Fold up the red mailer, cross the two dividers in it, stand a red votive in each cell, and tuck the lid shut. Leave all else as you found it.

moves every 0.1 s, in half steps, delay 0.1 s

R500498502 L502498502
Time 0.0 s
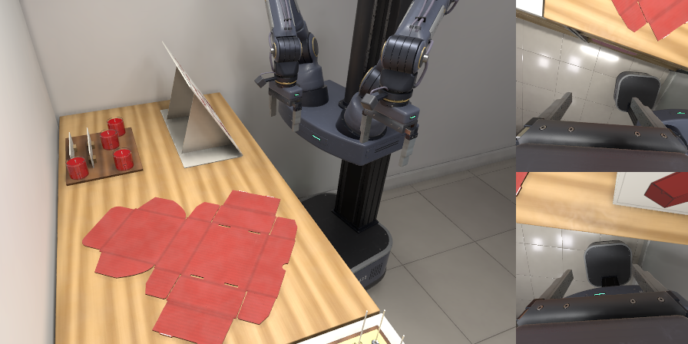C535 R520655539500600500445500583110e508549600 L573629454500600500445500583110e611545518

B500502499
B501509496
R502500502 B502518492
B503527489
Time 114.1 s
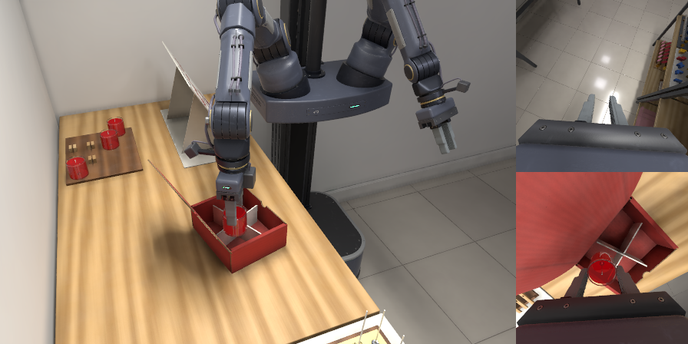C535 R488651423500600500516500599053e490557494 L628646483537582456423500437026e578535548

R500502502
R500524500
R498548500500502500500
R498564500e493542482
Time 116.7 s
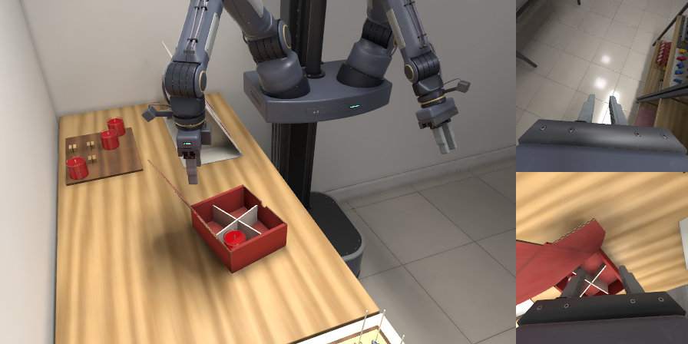C535 R459639452500600499495501600063e473537519 L628646483537582456423500437026e578536548

R424470572502484500500
R420476569500484500503
R416484567500484500500
R414490563500484500504
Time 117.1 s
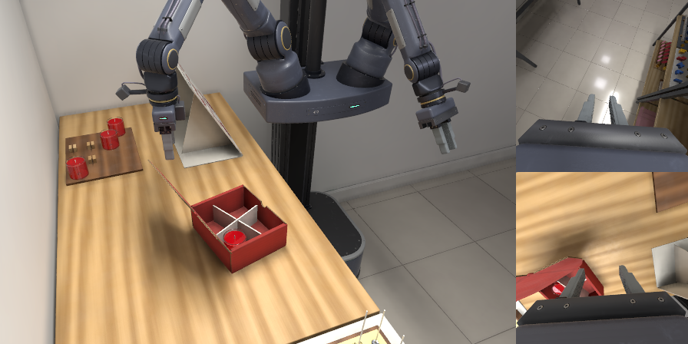C535 R442633467500600500482500598063e469533529 L628646483537582456423500437026e578536548

R410496559500484500500
R406502557502482500505
R409508551502482500500
R407514547500484502500
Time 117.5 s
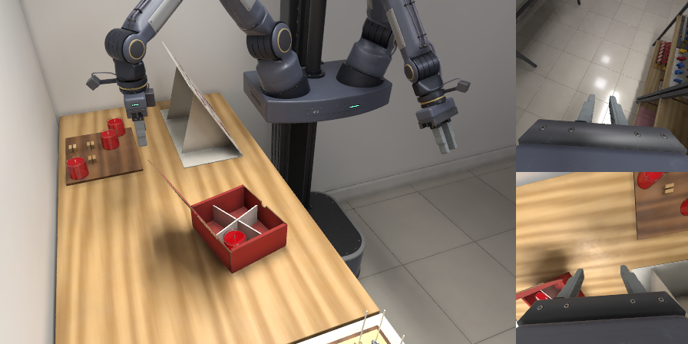C535 R421634479501600501469500595068e463536532 L628646483537582456423500437026e578536548

R405520542500484502500
R406524538500484500500
R404528538500484500500
R406530536500484502503e444558503
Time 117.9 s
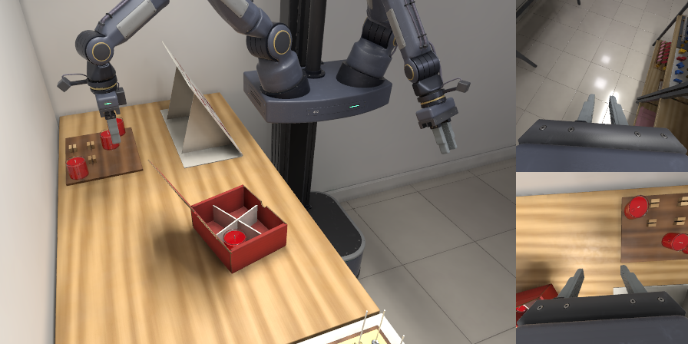C535 R400639487501600500458500591068e453545531 L628646483537582456423500437026e578536548

R402530536500484502500
R404530534498486500504
R410534533498486500500
R420540531500486502500
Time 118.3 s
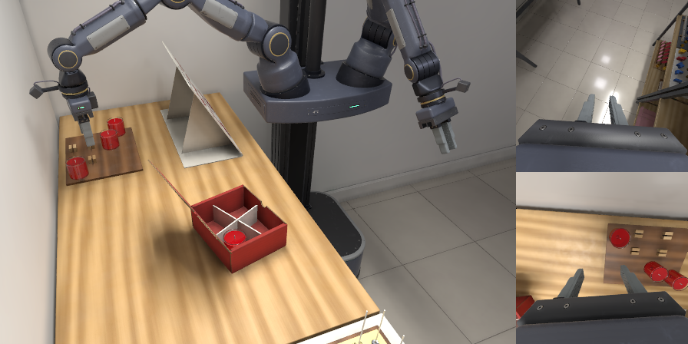C535 R379646495501600500448500585072e440561532 L628646483537582456423500437026e578536548

R443544523500490502500
R469540512
R490522505
hold
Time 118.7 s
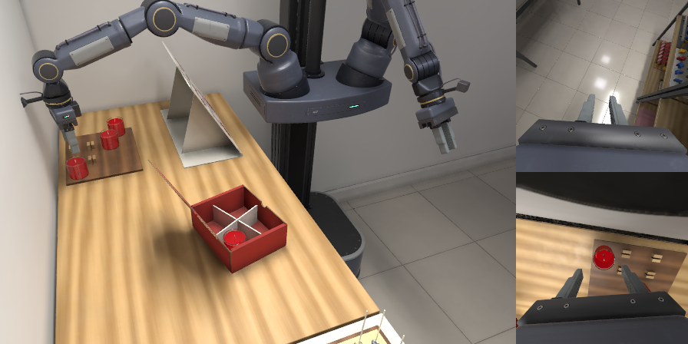C535 R368655498501600500443500582072e435574532 L628646483537582456423500437026e578536547

hold
hold
R500528504500500500497
R500556506500498500496
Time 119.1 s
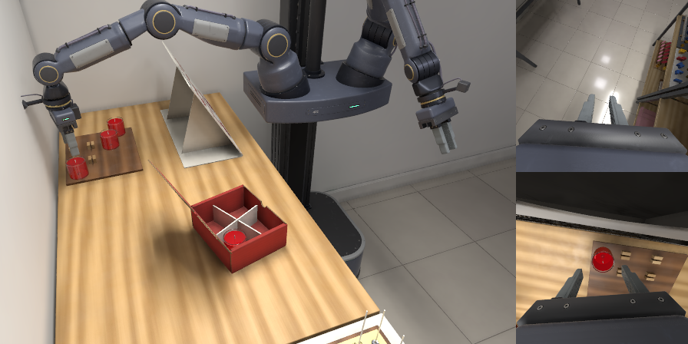C535 R367657498500600500443500582072e434575532 L628646483537582456423500437026e578536548

R500560504
R502546502
R502526502
hold
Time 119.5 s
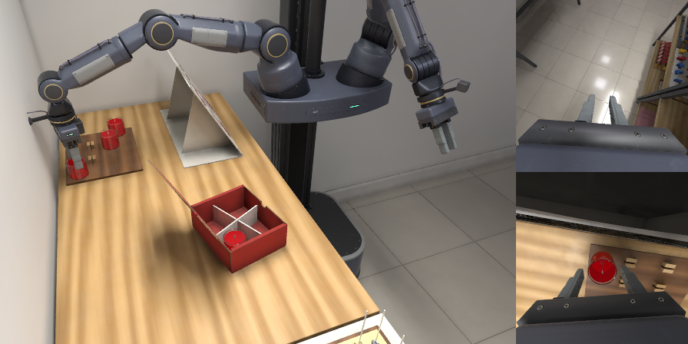C535 R367668499500600500442500581068e433581531 L628646483537582456423500437026e578536548

hold
R502496502500502500472
hold
R502498502
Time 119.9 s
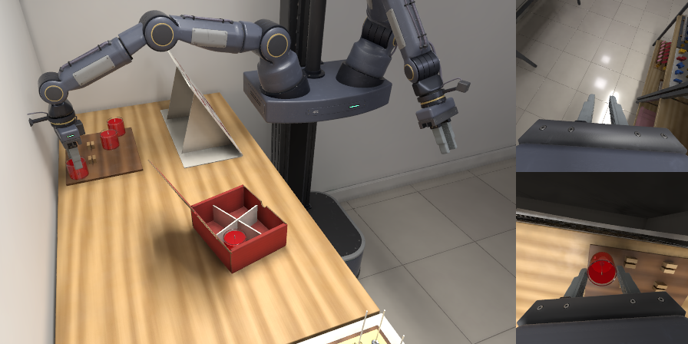C535 R367668499500600500443500582053e433581531 L628646483537582456423500437026e578536547

hold
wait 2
R502468502
R506438502
R518416499
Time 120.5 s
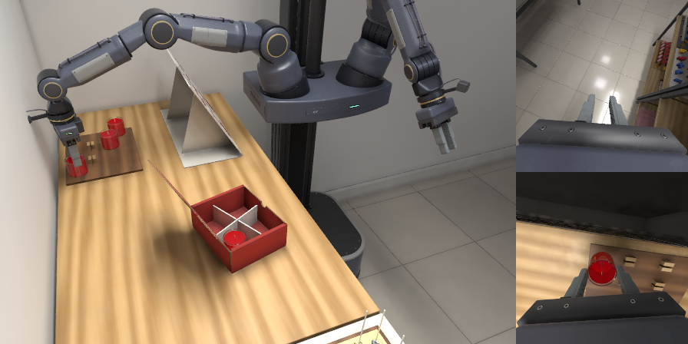C535 R367662499500600500443500582053e434577532 L628646483537582456423501437026e578536548

R537414492
R565434484
R590458477
R598474474500498500500
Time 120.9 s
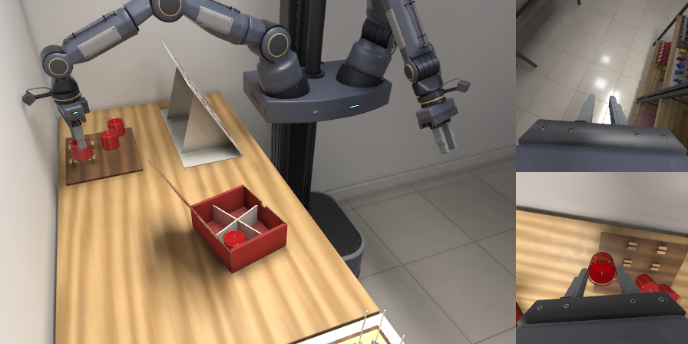C535 R381648495500600500443500582053e443557532 L628646483537582456423501436026e578536547

R598478474
R602478474
R602478474
R600478472
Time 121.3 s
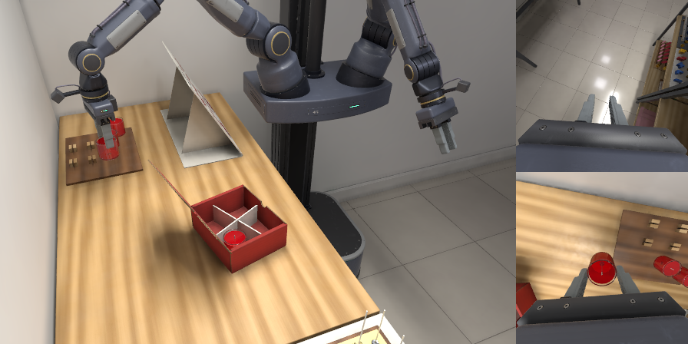C535 R403644489500600500442500581053e454543532 L628646483537582456423500437026e578536548

R596478474
R600478472
R598480474e532470508
R600480468
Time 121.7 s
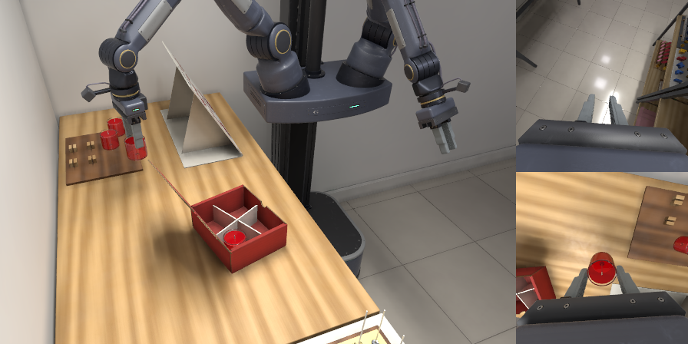C535 R424640482500600500442500581053e463535533 L628646483537582456423501437026e578536548

R596482466
R596486462
R593490459
R591496453
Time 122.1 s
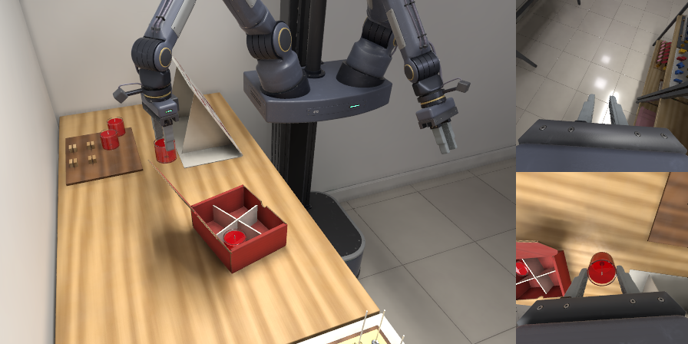C535 R445637474500600500442500581053e469531532 L628646483537582456423500437026e578536547

R591500445
R584506437
R576510432
R570518428
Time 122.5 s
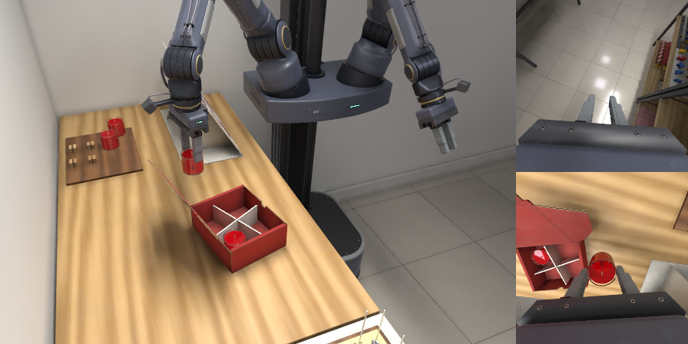C535 R463639460500600501442499582053e473534523 L628646483537582456423500437026e578536547

R565522424
R553530423
R536536430
R513536449e501548452
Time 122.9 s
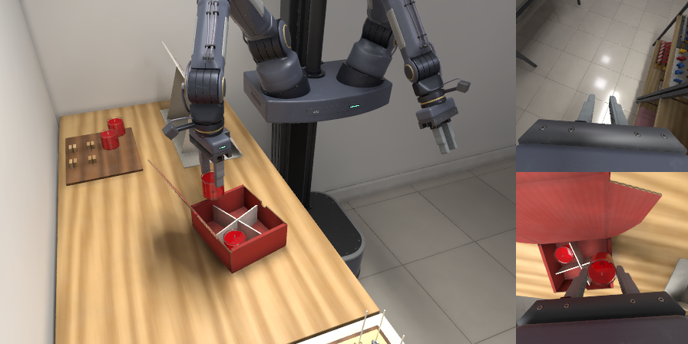C535 R475646443500600501442499582053e477544509 L628646483537582456423500437026e578536548

R496532470
R491518487
R496504500498500500500
R500496504
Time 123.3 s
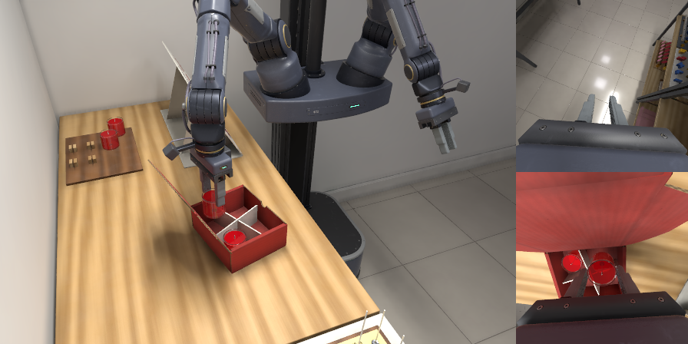C535 R474651438500600500442500581053e476549505 L628646483537582456423500437026e578535547

hold
hold
hold
R498522500
R494550498
